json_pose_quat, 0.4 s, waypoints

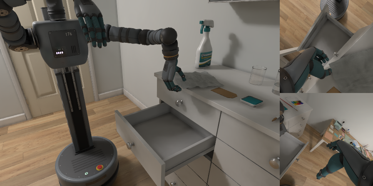R 444 65 1097, 0 0 -100, 100 0 0, 96, tips 15 -12 123, 21 106 124, 4 106 125, -13 107 122, -28 104 102. L 505 398 882, 17 71 -68, 16 66 73, 29, tips 15 -25 124, 21 -68 125, 4 -69 125, -12 -69 122, -28 -72 109. Camera 1058 -113 1196, -79 43 -44, 50 87 -3
{"right": {"position": [0.444, 0.065, 1.097], "rotation": [0.000, -0.708, -0.707, 0.001], "gripper": 0.096, "thumb": [0.015, -0.012, 0.123], "index": [0.021, 0.106, 0.124], "middle": [0.004, 0.106, 0.125], "ring": [-0.013, 0.107, 0.122], "little": [-0.028, 0.104, 0.102]}, "left": {"position": [0.505, 0.398, 0.882], "rotation": [0.045, 0.107, 0.911, 0.395], "gripper": 0.029, "thumb": [0.015, -0.025, 0.124], "index": [0.021, -0.068, 0.125], "middle": [0.004, -0.069, 0.125], "ring": [-0.012, -0.069, 0.122], "little": [-0.028, -0.072, 0.109]}}

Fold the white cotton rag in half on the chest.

{"right": {"rotation": [0.000, -0.708, -0.706, 0.000]}, "left": {"position": [0.503, 0.414, 0.849], "rotation": [0.045, 0.106, 0.912, 0.395]}}
